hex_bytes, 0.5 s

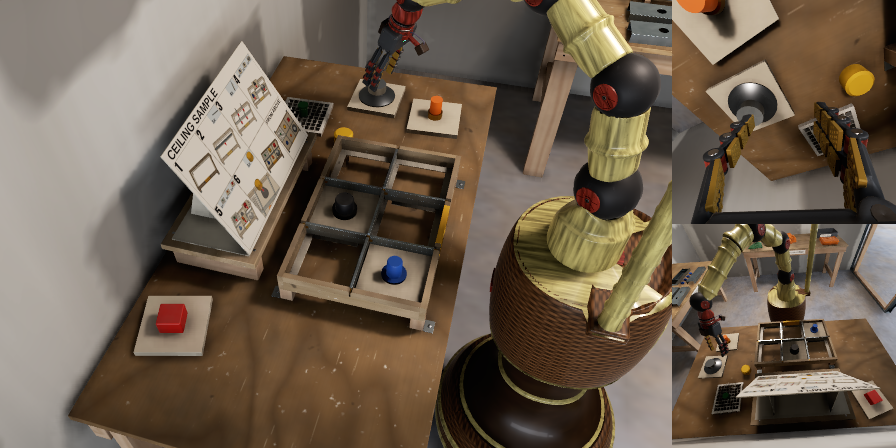R 101 1002 1430, -24 95 19, -64 -1 -76, 78. Base. Camera 1978, -2 75 66, 100 2 0

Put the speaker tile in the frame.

6EA547A298597FF923693800800800
